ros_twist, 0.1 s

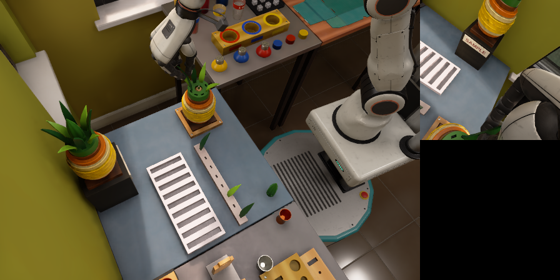R 596 -279 259, -25 -2 -97, 96 8 -25, 0, tips 22 54 176, 24 75 178, 9 63 92, -15 60 82, -31 58 75. Base. Camera 793 313 982, -22 -43 -88, -92 39 4

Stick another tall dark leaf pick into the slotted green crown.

twist: {linear: {x: 0.000, y: -0.001, z: -0.013}, angular: {x: 0.00, y: 0.00, z: 0.00}}
gripper: {position: 0.000}
thumb: {thumb_x: 0.000, thumb_y: 0.000, thumb_z: 0.000}
index: {index_x: 0.000, index_y: 0.000, index_z: 0.000}
middle: {middle_x: 0.000, middle_y: 0.000, middle_z: 0.000}
ring: {ring_x: 0.000, ring_y: 0.000, ring_z: 0.000}
little: {little_x: 0.000, little_y: 0.000, little_z: 0.000}
cmd_vel: {linear: {x: 0.000, y: 0.000}, angular: {z: 0.00}}
